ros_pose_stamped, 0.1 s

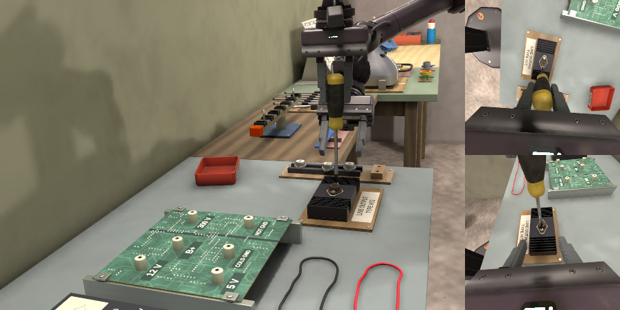R 429 -156 89, 11 78 -62, 99 -14 0, 60. L 436 -91 210, 0 0 -100, 100 -6 0, 31. Base. Camera 421 832 397, 21 -93 -30, -98 -20 -8
right_pose: {position: {x: 0.4286, y: -0.1556, z: 0.0893}, orientation: {x: -0.678, y: -0.590, z: -0.333, w: 0.286}}
right_gripper: {position: 0.0600}
left_pose: {position: {x: 0.4360, y: -0.0912, z: 0.2095}, orientation: {x: -0.728, y: -0.686, z: -0.002, w: 0.000}}
left_gripper: {position: 0.0307}
base: {forward: 0.0000, left: 0.0000, turn_left: 0.000}

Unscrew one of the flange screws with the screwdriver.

right_pose: {position: {x: 0.4288, y: -0.1554, z: 0.0893}, orientation: {x: -0.678, y: -0.590, z: -0.333, w: 0.286}}
left_pose: {position: {x: 0.4358, y: -0.0908, z: 0.2094}, orientation: {x: -0.853, y: -0.522, z: -0.001, w: 0.000}}
left_gripper: {position: 0.0003}
base: {forward: 0.0001, left: 0.0000, turn_left: 0.000}
